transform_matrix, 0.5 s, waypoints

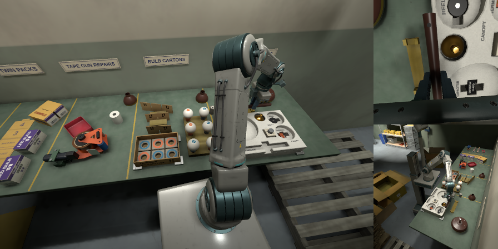R 473 -347 114, 1 1 -100, -100 10 -1, 18. Base. Camera -3 134 668, 60 -13 -79, -22 -98 0
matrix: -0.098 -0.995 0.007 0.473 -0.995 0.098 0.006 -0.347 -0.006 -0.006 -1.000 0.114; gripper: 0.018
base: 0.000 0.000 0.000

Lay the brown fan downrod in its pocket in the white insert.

matrix: -0.098 -0.995 0.005 0.272 -0.995 0.098 0.006 -0.324 -0.007 -0.004 -1.000 0.120; gripper: 0.013
